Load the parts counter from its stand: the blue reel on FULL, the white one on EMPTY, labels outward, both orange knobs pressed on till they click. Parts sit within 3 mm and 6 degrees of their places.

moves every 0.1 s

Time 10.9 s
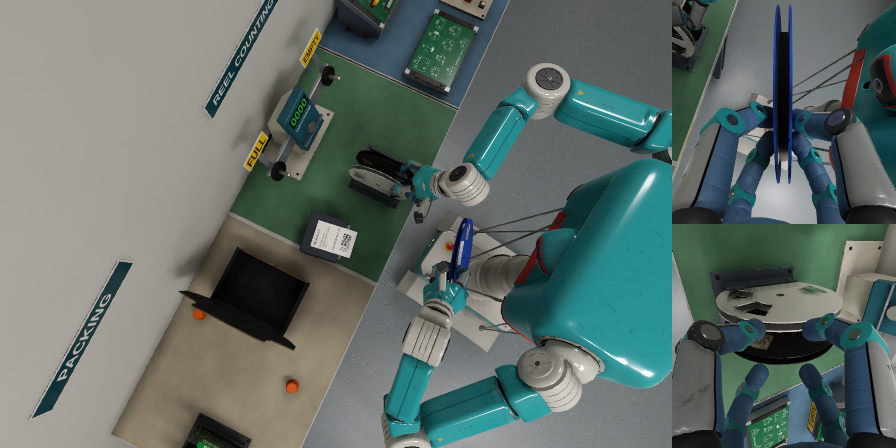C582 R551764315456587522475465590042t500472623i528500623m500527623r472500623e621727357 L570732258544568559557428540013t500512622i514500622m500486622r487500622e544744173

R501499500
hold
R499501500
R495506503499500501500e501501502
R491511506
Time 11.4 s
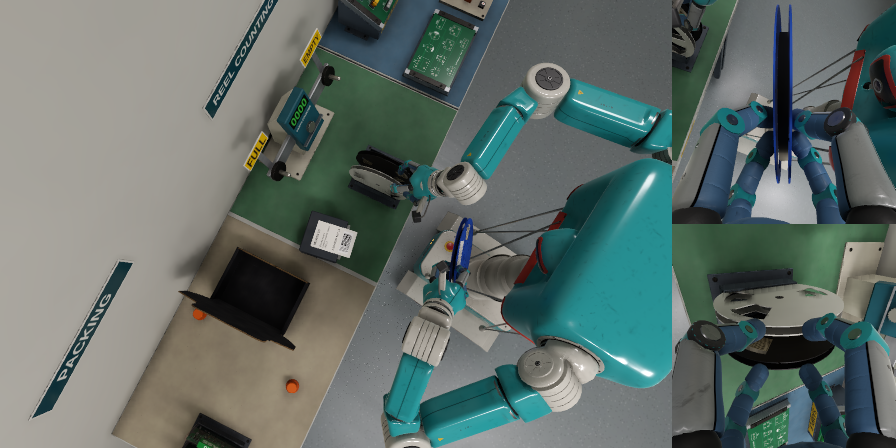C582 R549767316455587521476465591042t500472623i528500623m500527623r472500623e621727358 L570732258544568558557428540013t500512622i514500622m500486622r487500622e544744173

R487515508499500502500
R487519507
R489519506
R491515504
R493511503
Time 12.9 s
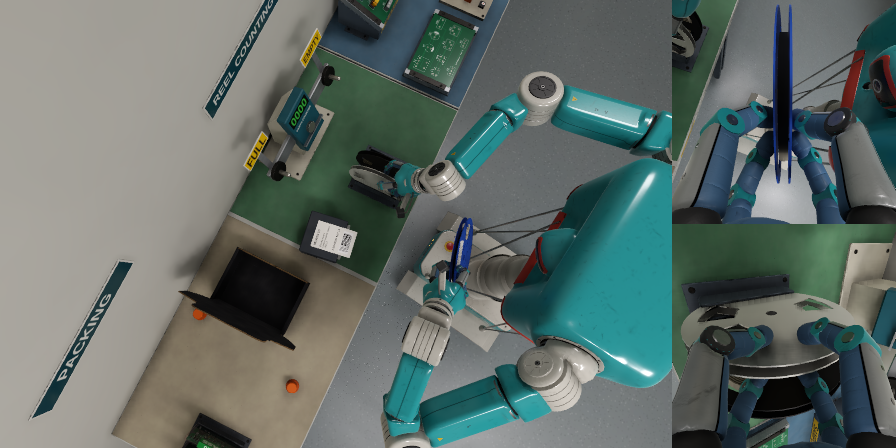C582 R542778319454586520476466591028t500481623i522500623m500522623r478500623e621733356 L570732258544568558557428540013t500512622i514500622m500486622r487500622e543744173

Rt500506500i495500500m500495500r505500500
Rt500506500i495500500m500495500r505500500
Rt500506500i495500500m500495500r505500500
Ri495500500m500495500r505500500
Rt500500499i495500500m500500499r500500499
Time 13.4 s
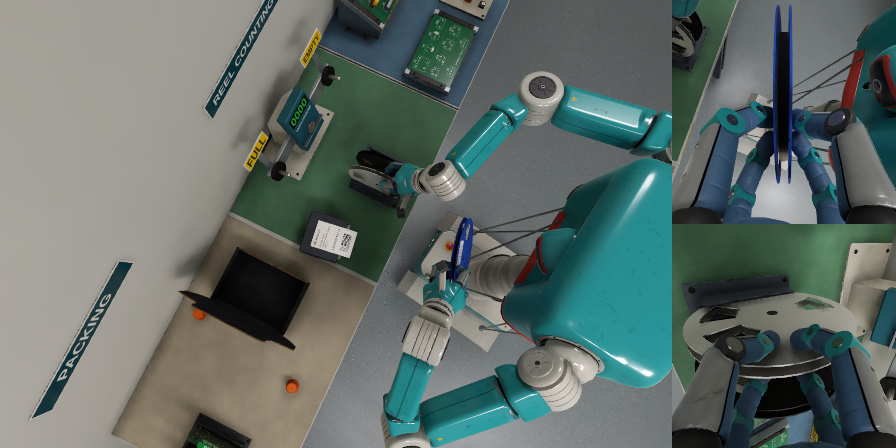C582 R542778319454586520476466591018t500486624i515500623m500517624r483500624e621733356 L570732258544568558557428540013t500512622i514500622m500486622r487500622e543744173

Ri495500500m500500499r499500499
Rt500505498i497500499m500494498r505500498
Rt500512495i489500494m500485494r516500494
Rt500518491i481500488m500477488r524500488
R501496500t500519489i477500485m500474485r525500485
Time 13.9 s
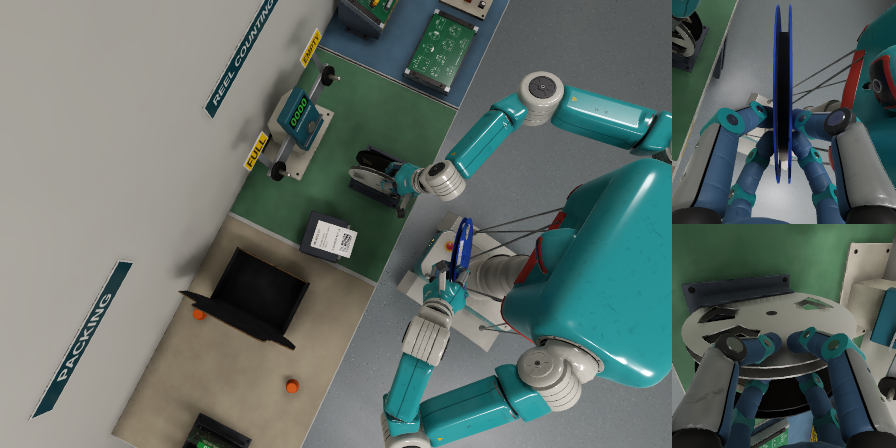C582 R542778320454586520476466591014t500488623i512500622m500515623r485500623e621733356 L570732258544568558557428540013t500512622i514500622m500486622r487500622e543744173

R501490500m500476485
R500481499i479500486
R500470499
R503462500498501501500e499480505
R507459501494503502500e503481511
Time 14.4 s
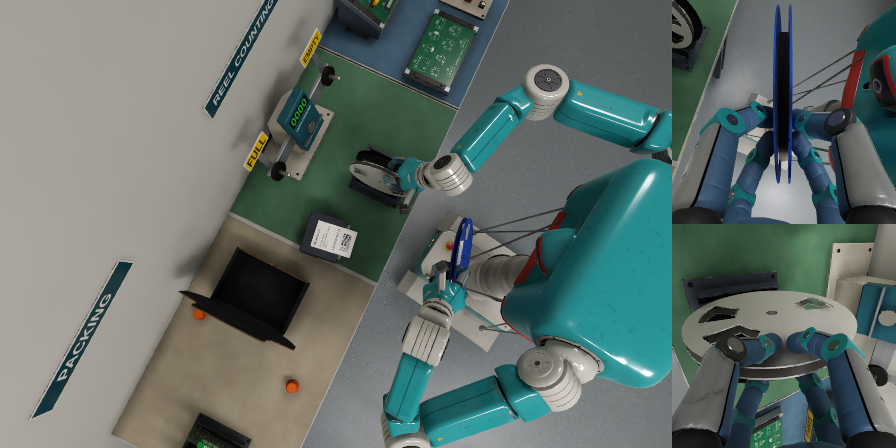C582 R542764320453586519477468592013t500489623i512500622m500515623r485500623e620727357 L569732258544568558557428540013t500512622i514500622m500486622r487500622e543744173

R512460503488505503500
R518466506482507505500
R522471509479509506500
R523473510477510505500
R524475511477510503500
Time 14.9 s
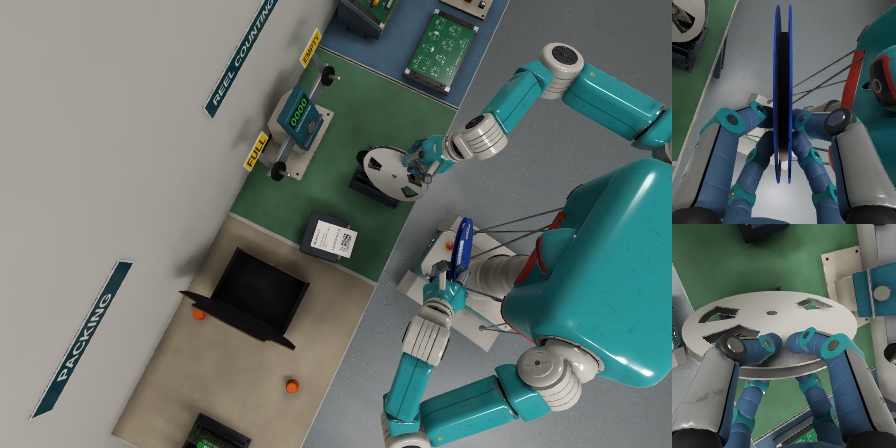C582 R551749323447585498492497600013t500488623i512500622m500515623r485500623e629728370 L570732258544568558557428540013t500512622i514500622m500486622r487500622e543744173

R525478513477511502500
R525481516477512501500
R526484518477512500500e529516522
R527486520478512499500e531516521
R527489522478512498500e531517518
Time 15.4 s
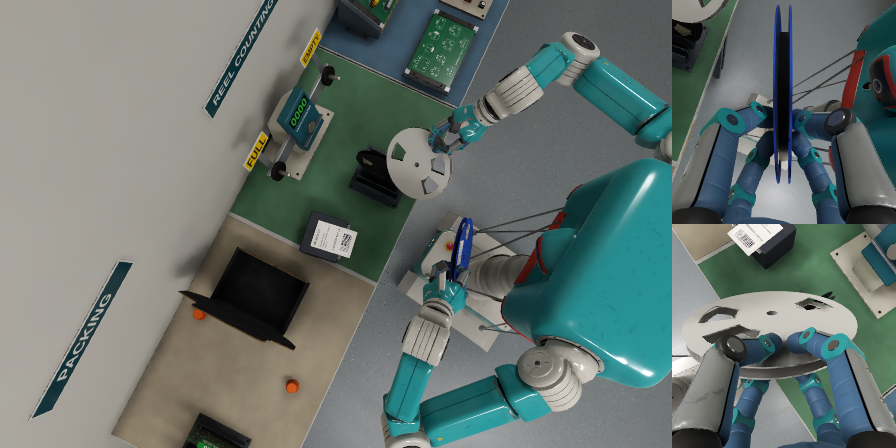C582 R566739333443577473515542589013t500488623i512500622m500515623r485500623e643736382 L570732258544568558557428540013t500512622i514500622m500486622r487500622e544744173

R528492524478512498500
R529495526479513497500m499476485
R530498528479513495500m499476485
R531501531479513495500m499476485
R528503529481512496500m499476485
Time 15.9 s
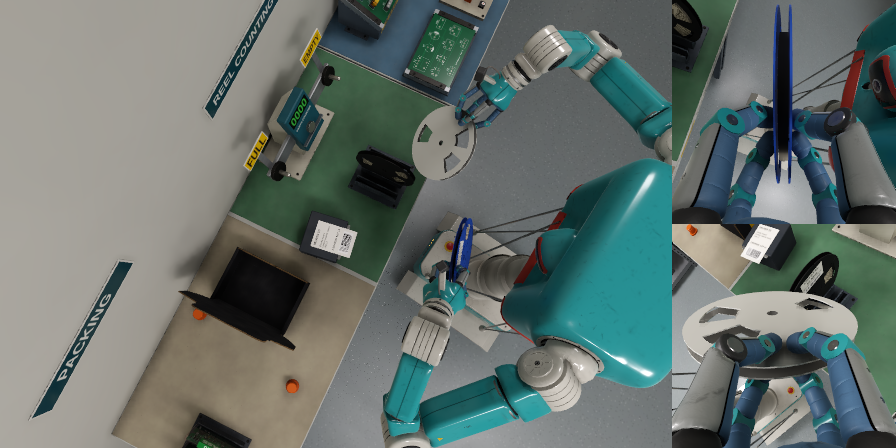C582 R582738348439568458538571560013t500488623i512500622m500515623r485500623e664747389 L570732258544568558557428540013t500512622i514500622m500486622r487500622e543744173

R522503523486509496500m499476485
R514501515491506497500m498476485
R506500506m498476485
Rm498476485
R501498499500500500500m498476485
Rm498476485
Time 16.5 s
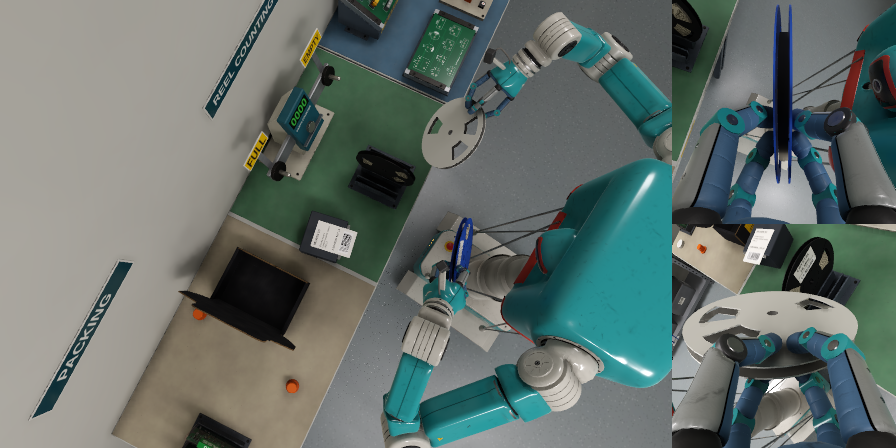C582 R587739353439565455544575548013t500488623i512500622m500515623r485500623e673751391 L570732258544568558557428540013t500512622i514500622m500486622r487500622e543744173

Rm498476485
Rm498476485 B504500498
R500499500m498476485 B515500490
Rm498476485 B530499478
R497501504t499517490m498476486 B540499469
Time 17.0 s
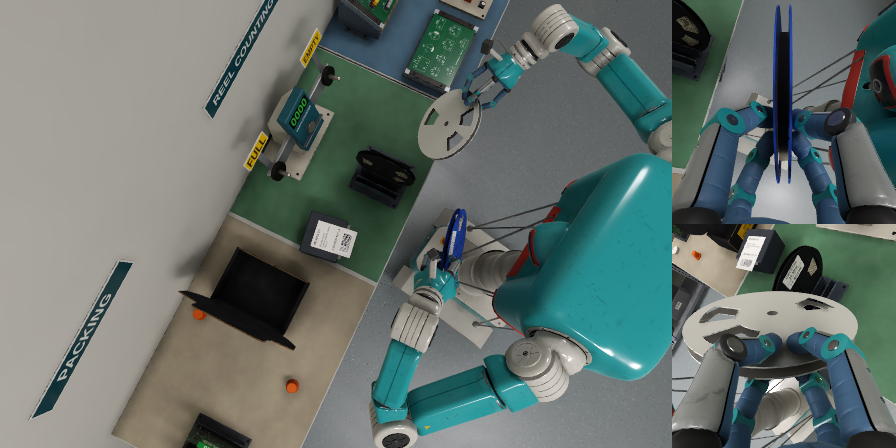C582 R584739361437565458546575547013t500488623i512500622m500515623r485500623e671751395 L563732266546568557558428538013t500512622i514500622m500486622r487500622e536744180

Rt499517490m498476486 B543500467
Rt499517490m498476485 B537499470
Rt499517490m498476485 B524498483
R503497497t499517490m498476486 B512497503
R503497496t499517490m498476486 B515497522
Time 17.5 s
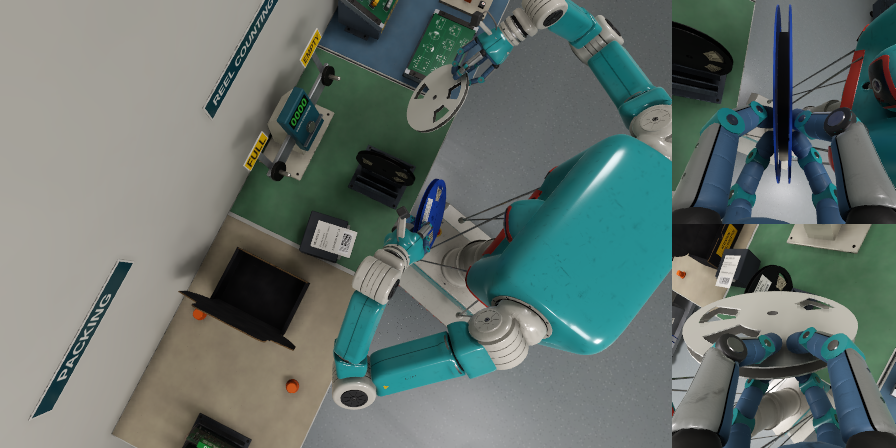C582 R580739374434565462550575543013t500488623i512500622m500515623r485500623e669751402 L552732281551568553561428534013t500512622i514500622m500486622r487500622e517744199

Rt499517490m498476485 B528498538
R495501503t499517490m498476485 B541499556
Rt499517490m497476485 L494501503t500479486m501531477 B549499570
R499499500t499517490m497476486 B553501581
Rt499517490m497476486 B551504576
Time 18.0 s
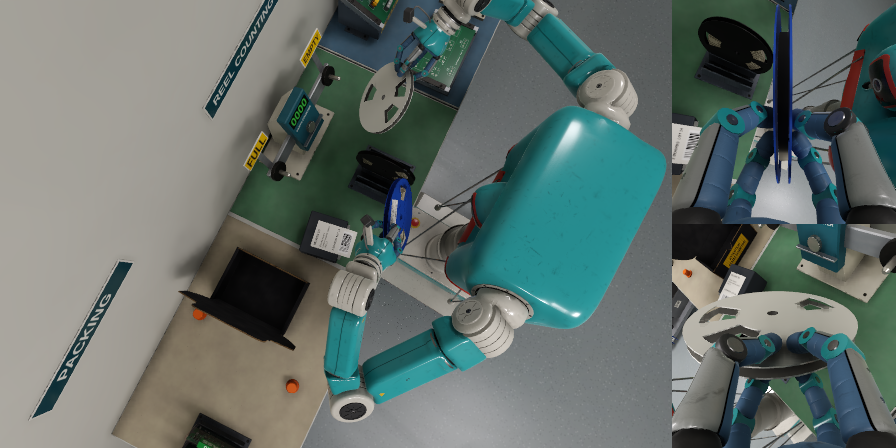C582 R542739375443565450540575552013t500488623i512500622m500515623r485500623e629751419 L533732279539568562553428545013t500512622i514500622m500486622r487500622e514744193

Rt499517490m497476486 B544506559
Rt499517490m497476486 B532507539
Rt499517490m497476486 L503497499 B517508511
R507497500t499517490m497476485 L505497499
Rt499517490m497476485
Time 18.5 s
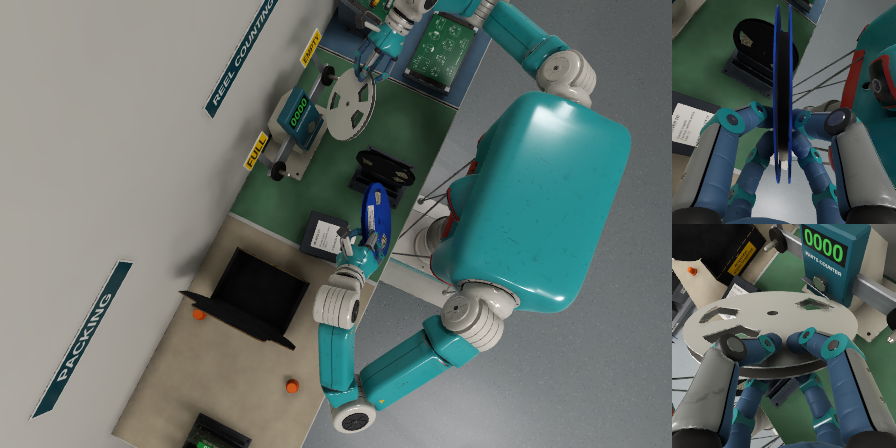C582 R524739374448565444534575556013t500488623i512500622m500515623r485500623e600751427 L524732276533568566548428550013t500512622i514500622m500486622r487500622e515744188

Rt499517490m497476485
Rt499517490m497476486
Rt499517490m497476486
Rt499517490m497476485
Rt499517490m497476485
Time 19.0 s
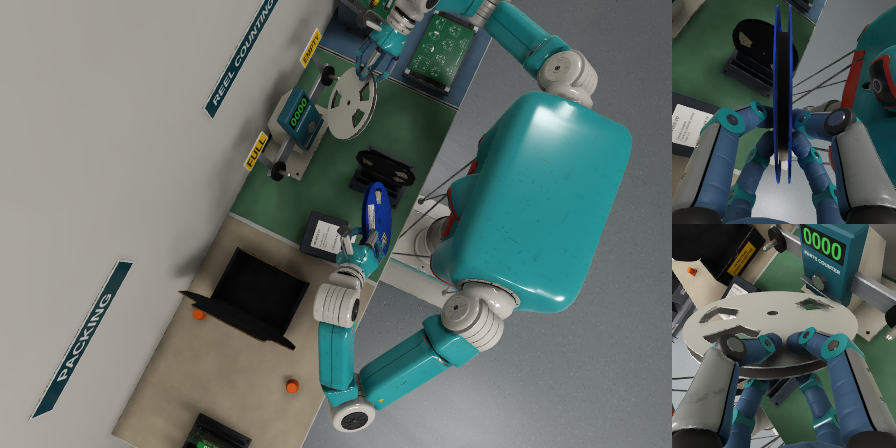C582 R524739374448565445535575556013t500488623i512500622m500515623r485500623e601751427 L524732277533568566548428550013t500512622i514500622m500486622r487500622e514744188

Rt499517490m497476485
Rt499517490m497476485
Rt499517490m497476485 B500500500
R501501503497501499500t499517490m497476485 L496500504501501500500
R499505507493502497500t499517490m496476485 L489502510
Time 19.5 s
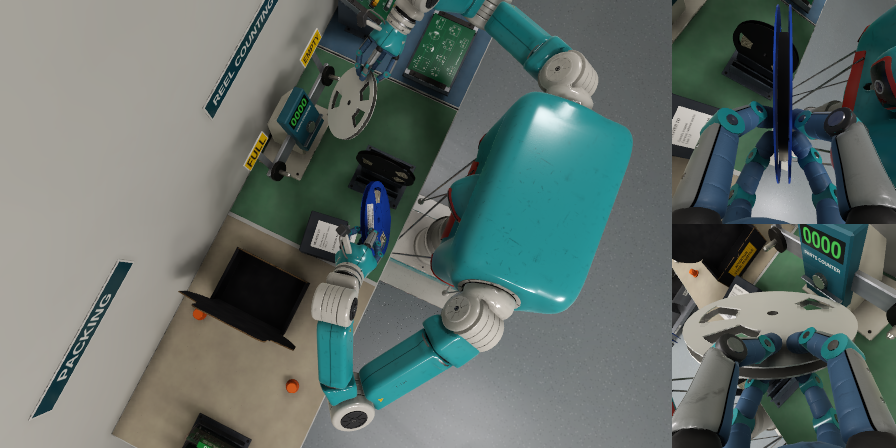C582 R524740375448564443536577553013t500488623i512500622m500515623r485500623e602751426 L523733278533567566549428549013t500512622i514500622m500486622r487500622e514744189

R497512514488504494500t499517490m496476485 L478505520502502500500
R496518519484506491500t499517490m496476485 L469508527504504500500
R496521522481507489500t499517490m496476485 L464511531505504500500
R496521522480506488500t499517490m496476485 L464513530505504500500
R497521522480505487500t499517490m496476486r524499485 L463515529505504500500
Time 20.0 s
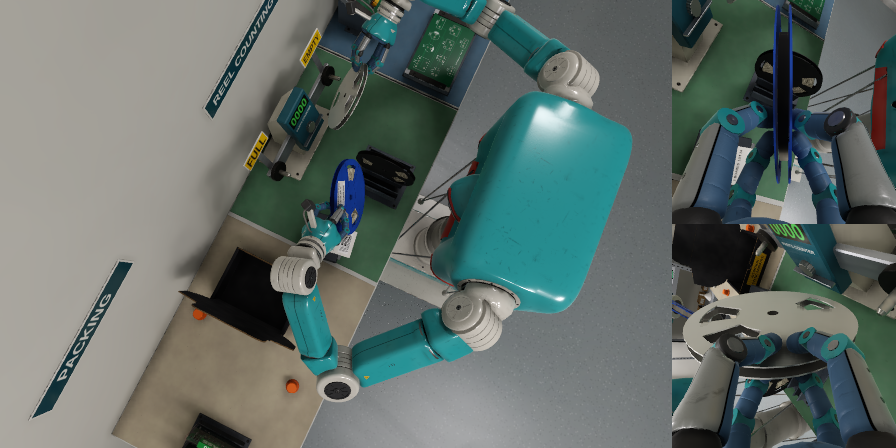C582 R521750385453553429556580523013t500488623i512500622m500515623r485500623e607759424 L505739293539563568552425540013t500512622i514500622m500486622r487500622e508749202

R498521522481505487500t499517490m496476486 L463517527505505500500
R498522521482505486500t499517490m496476485 L463520525505505501500
R498522520482504486500t499517490m496476485 L462522522506505501500
R499522520482503486500t499517490m496476485 L463525518507505500500
R499523520482503485500t499517490m496476485 L464529514507505500500
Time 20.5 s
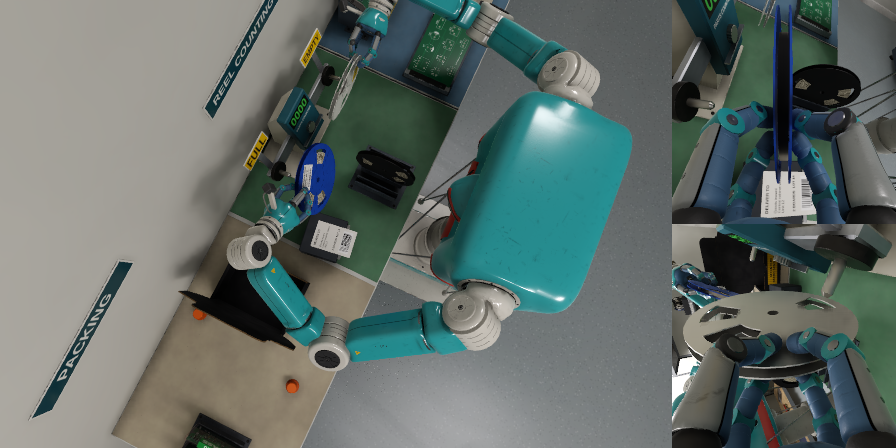C582 R520762397459537417576565492013t500488623i512500622m500515623r485500623e608764421 L485752305546555570555421526013t500512622i514500622m500486622r487500622e504752218

R499522520483502484500t499517490m496476485 L466533508508505501500
R500522519484501484500t499517490m496476485r525499484 L469536503508506501500
R500518515486500486500t499517490m496476485 L476531499506505501500
R500513512490500490500t499517490m496476485 L484522497505503501500
R501507506495500494500t499517490m496476486r524499485 L492511497
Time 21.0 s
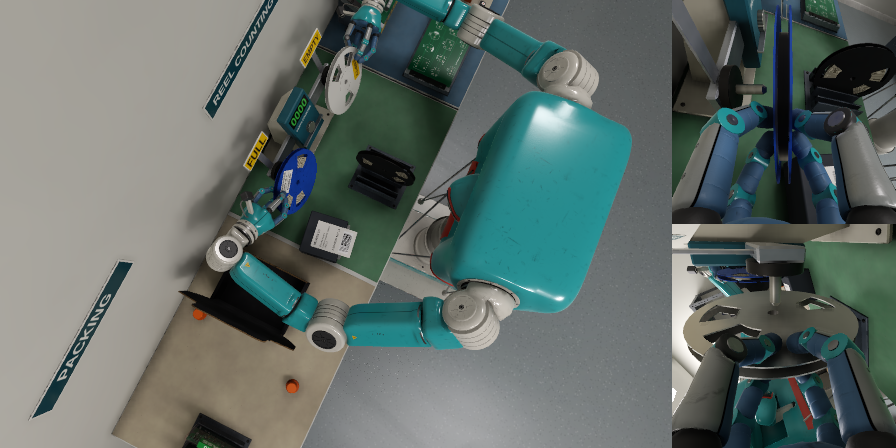C582 R519772405466524409589541477013t500488623i512500622m500515623r485500623e602763419 L472768307552548571557419512013t500512622i514500622m500486622r487500622e503754228

R502501501t499517490m496476486
Rt499517490m496476485 L501499499500500500500
Rt499517490m496476485r525499484 L501498499
Rt499517490m496476485r525499484
R500499500t499517490m496476485 L501496502
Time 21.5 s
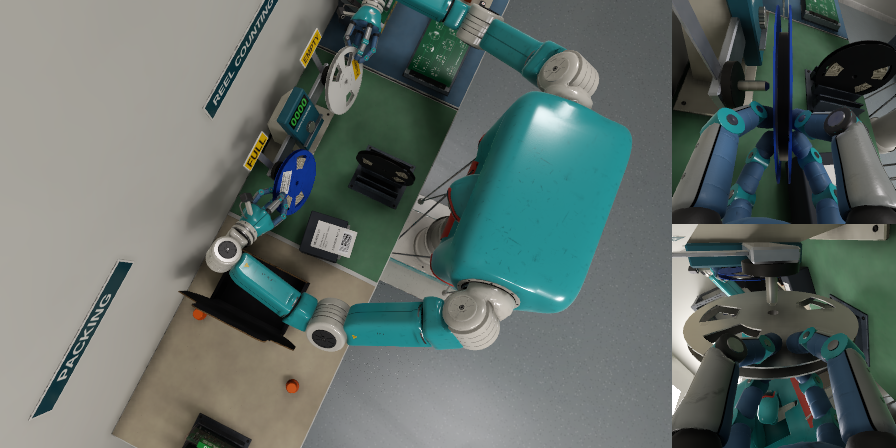C582 R519773405466524409589539477013t500488623i512500622m500515623r485500623e601763419 L471768306552548571557419512013t500512622i514500622m500486622r487500622e503754228

R500499501499500500500t499517490i480499487m496476486r524499485 L501494505
R500499501t499517490i480499487m496476486 L500495507
R499499501t499517490m496476485r525499484 L498496507
R498499501t499517490m496476485r525499484 L497498506
R498500502500499501500t499517490m496476485 L496500504
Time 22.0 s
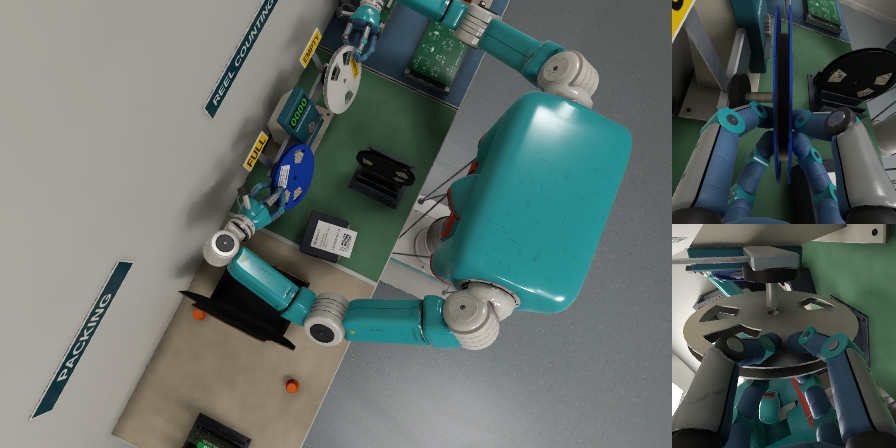C582 R518773406466524409589539477013t500488623i512500622m500515623r485500623e600762419 L470767310552548571557419513013t500512622i514500622m500486622r487500622e502752232

R497500503t499517490i480499487m496476486 L494501503
R495501503t499517490i480499487m496476486r524499485 L492501503
R492502504t499517490i480499487m496476486r524499485 L491502504
R490503504t499517490i480499487m496476485r525499484 L490503505
R489503505t499517490i480499487m496476485r524499485 L489503506
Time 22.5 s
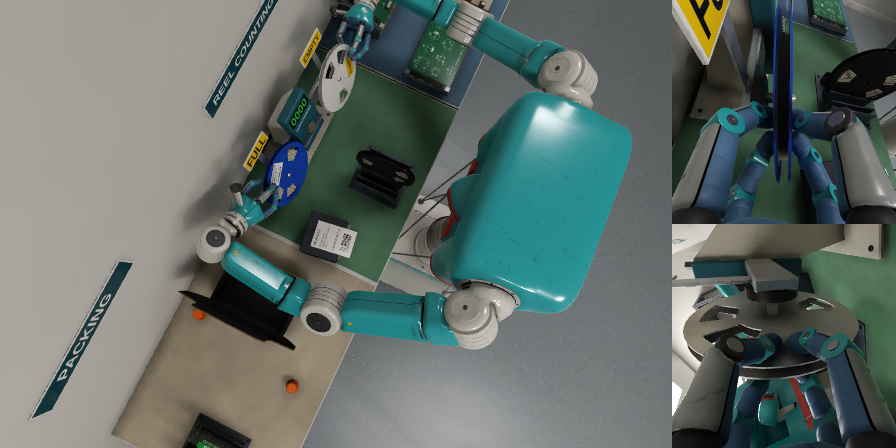C582 R514775409467523409589540478013t500488623i512500622m500515623r485500623e593758418 L465769312552547571557419512013t500512622i514500622m500486622r487500622e501748238

R489503506t499517490i480499487m496476485 L489503505
R491502505t499517490i480499487m496476486r525499485 L493502504
R494501503t499517490i480499487m496476486r524499485 L497500502
R497500502t499517490i480499487m496476486r524499485
Rt499517490i480499487m495476485r524499485 L500499500
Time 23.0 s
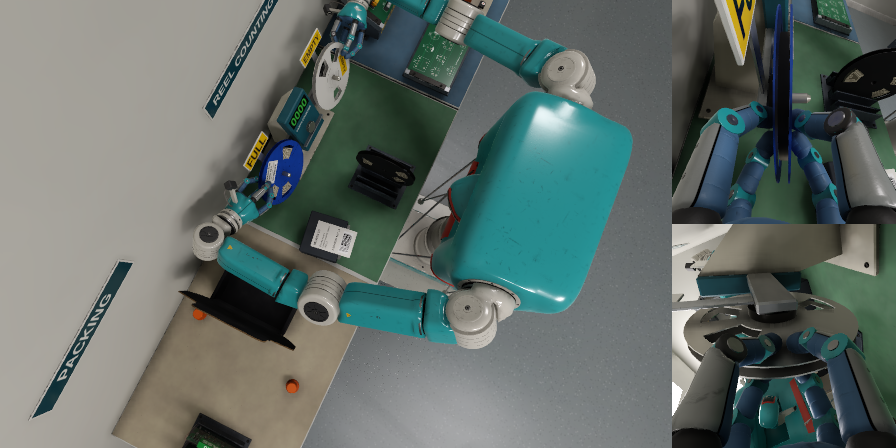C582 R510777411467523409589540478013t500488623i512500622m500515623r485500623e584751415 L462770314552547571557419512013t500512622i514500622m500486622r487500622e499744244

R500499500t499517490i480499487m495476486r524499485
Rt499517490i480499487m495476486r524499485
Rt499515491i482499488m498478487r522499486 L500499500500500500500t500482489i471500479m501528480r529500479
Rt499507496i491500495m498490495r511500495 Lt500491495i486500492m501514492r514500492
Rt500499500i501500500m500501500r499500500 Lt500501500i501500500m500499500r499500500
Rt500498500i502500500m500502500r498500500 Lt500502500i502500500m500498500r498500500
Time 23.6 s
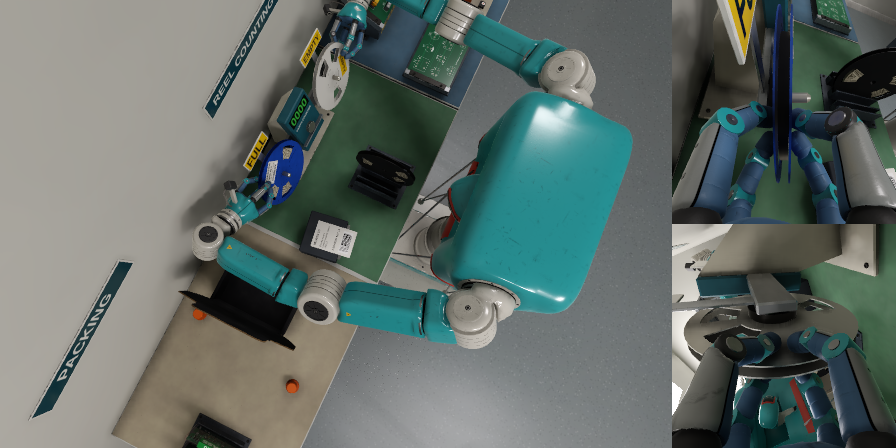C582 R510777411467523409589540478016t500487624i513500623m500516623r484500623e584751415 L462770314552547571557419512015t500514623i515500623m500485623r486500623e499743244

Rt500498500i502500500m500503500r497500500 Lt500502500i502500500m500497500r497500500
Rt500497500i503500500m500503500r497500500 Lt500503500i503500500m500497500r497500500
Rt500489500i510500500m500509500r491500500 Lt500510500i510500500m500490500r490500500
Rt500483499i516500500m500516499r484500499 Lt500516500i515500500m500486500r484500500
Rt500488499i513500500m500511500r488500500 Lt500513500i511500500m500489500r488500500
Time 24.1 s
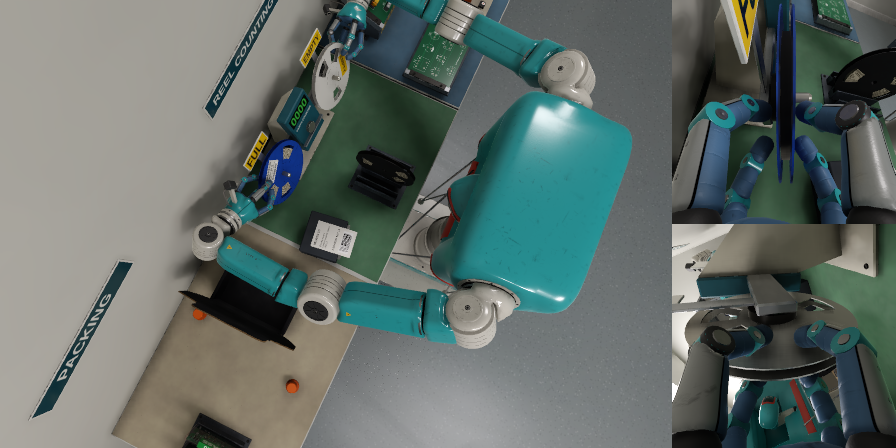C582 R510777411466523409589540477036t500476624i522500623m500525623r475500623e584751415 L462771314552547571557419512035t500524623i524500623m500476623r477500623e499743244

Ri507500500m500505500r495500500 Lt500506500i506500500r494500500
Rt500499500 Lm500498500
R503497503500501500500 L499496497
R505496509501502500500r501500500 L497493492
R511493517503505501500 L493487484
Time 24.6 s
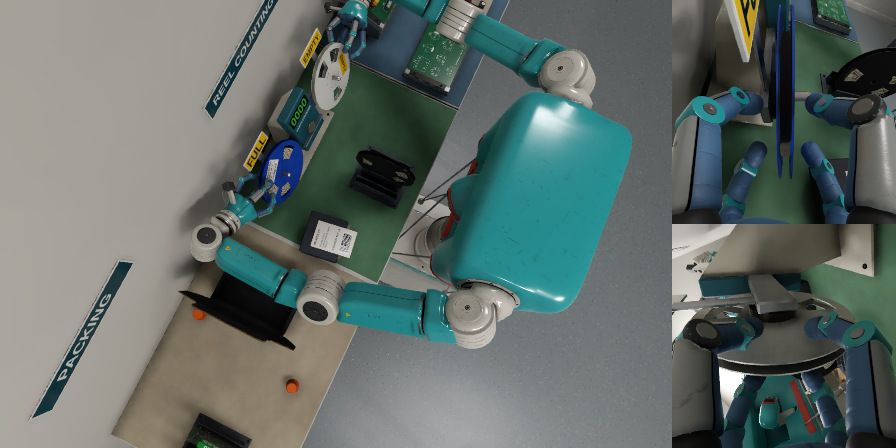C582 R511776413465524409589540476047t500470623i529500623m500530623r470500623e585751416 L461770312552547571557419512047t500530623i530500623m500470623r470500623e499742244

R517488523504508502500 L489482476
R526480523506506504500 L485477468497499503500
R534472517507502506500 L482473463492497506500
R536471508507499507500 L480472459489496507500
R533475502506498506500 L480471458487495508500
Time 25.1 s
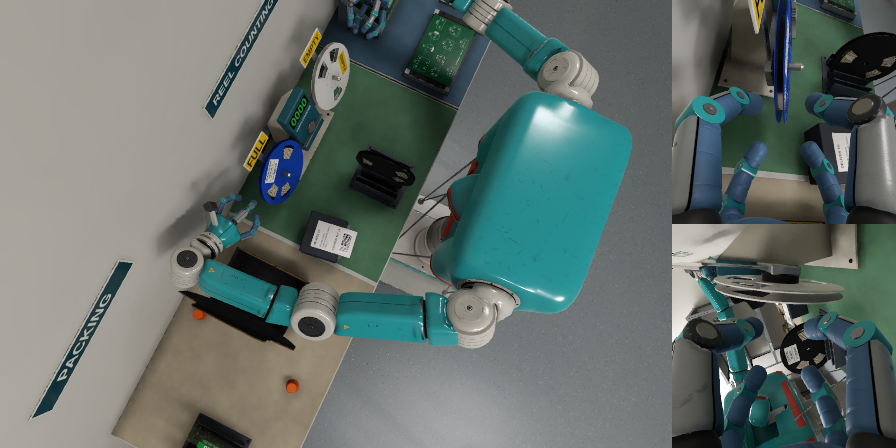C582 R525766422457531415583550475047t500470623i529500623m500530623r470500623e606757426 L452758295546558568562425522047t500530623i530500623m500470623r470500623e496732236

R523483500503498504500 L479471457486495509500
R510492499 L478471457486495509500
L478471457487494509500
L479472457487493510500
L482474455488490510500
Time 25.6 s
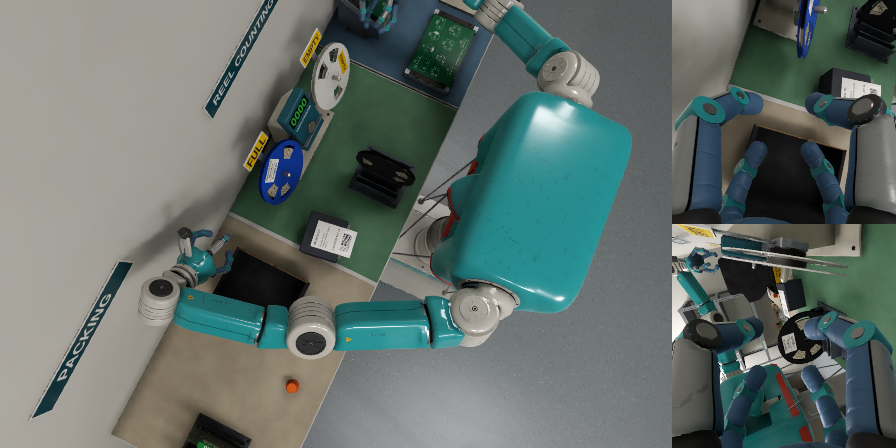C582 R530762422457532415582553478047t500470623i529500623m500530623r470500623e612757427 L439744271527580554569445546047t500530623i530500623m500470623r470500623e495715229

L484477452489486510500
L485479450490484511500
L485480451491483511500e509498465
R501499500 L488482450492481511500
L490486448493478511500
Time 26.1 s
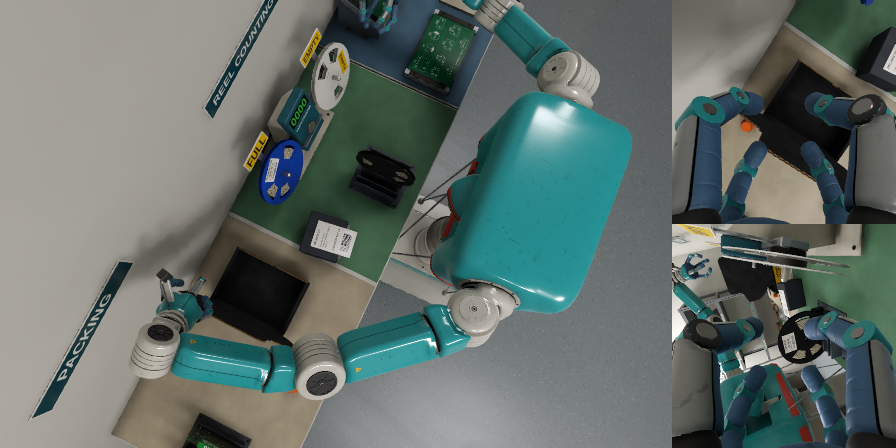C582 R530762422457531415582553478047t500470623i529500623m500530623r470500623e612757427 L429734245495591541559469574047t500530623i530500623m500470623r470500623e499712210

L495492446495474510500
L499496445498471510500
L505503448500470510500
L510509452502469509500
L515516457504468507500e540504453
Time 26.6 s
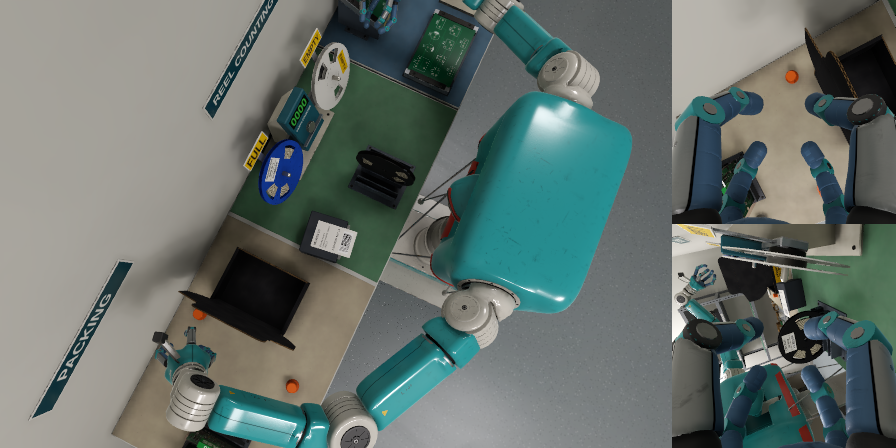C582 R530762422457531415582553478047t500470623i529500623m500530623r470500623e612757427 L429734216460588525516480597047t500530623i530500623m500470623r470500623e514715183

L519521461506468506500
R501499500 L522526466506469505500e547478464
L526531471506470503500e546454476
L530536476506471502500
L532539479507471501500
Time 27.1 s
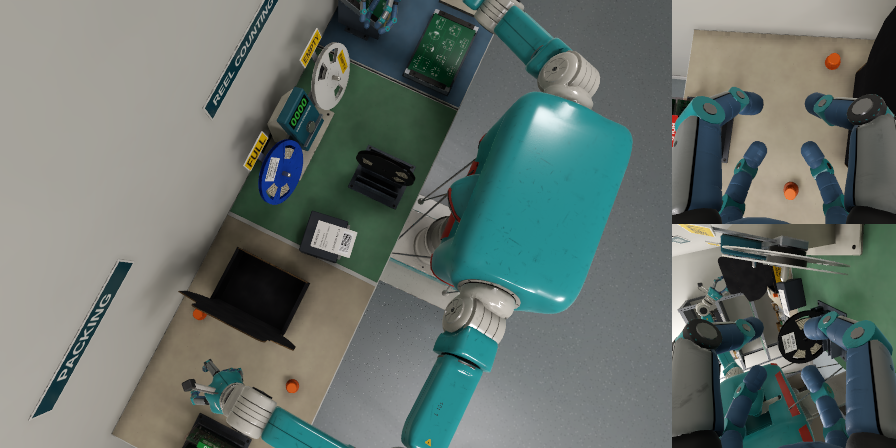C582 R531762422457531415582553478047t500470623i529500623m500530623r470500623e612757427 L441750197443582505464470588047t500530623i530500623m500470623r470500623e538698167

L532540482507472500500
L533541482507473500500
L534541485505474500500
L534541489504476500500
L534542491503477499500
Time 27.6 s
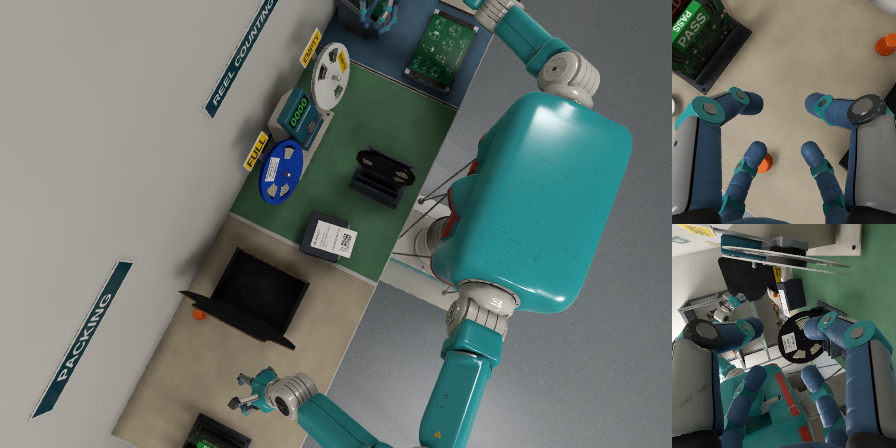C582 R531762422457531415582553478047t500470623i529500623m500530623r470500623e612757427 L459772189445582486428462558047t500530623i530500623m500470623r470500623e542686171

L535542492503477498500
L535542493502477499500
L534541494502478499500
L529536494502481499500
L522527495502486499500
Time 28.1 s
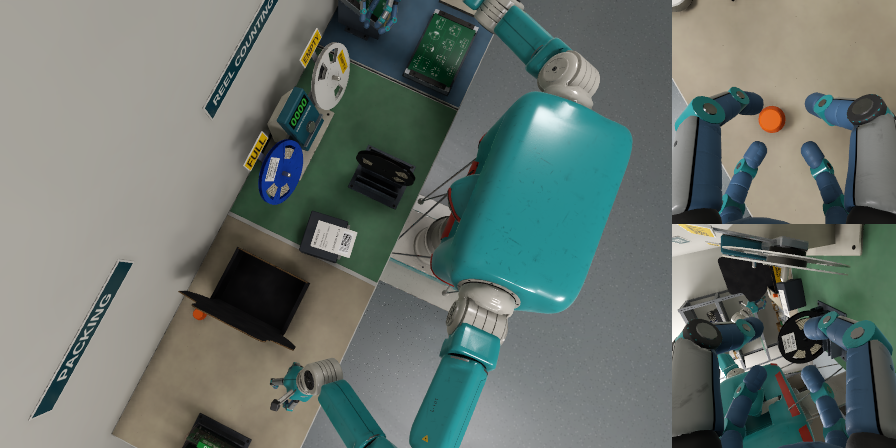C582 R531762422457531415582553478047t500470623i529500623m500530623r470500623e612757427 L477795185456585469410462524047t500530623i530500623m500470623r470500623e540700166

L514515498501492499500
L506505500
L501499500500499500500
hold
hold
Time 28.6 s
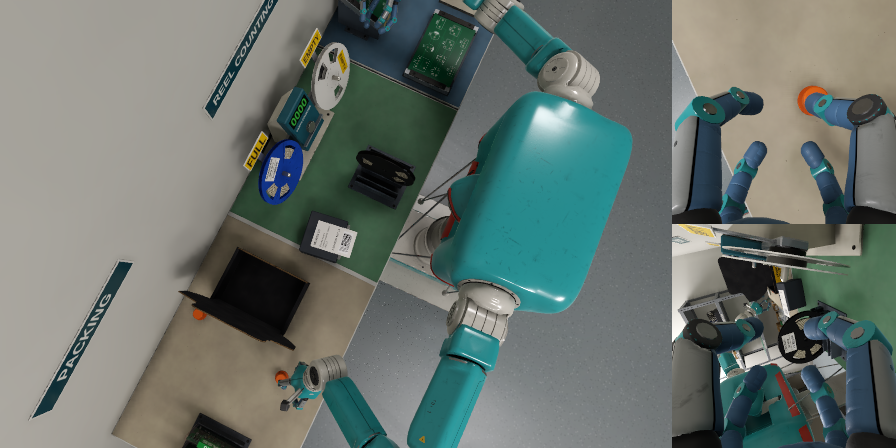C582 R531762422457531415582553478047t500470623i529500623m500530623r470500623e612757427 L481799185460585467409463516047t500530623i530500623m500470623r470500623e540704165

hold
hold
L497500503500505500500
L492501506500512500500
L486502510500519500500
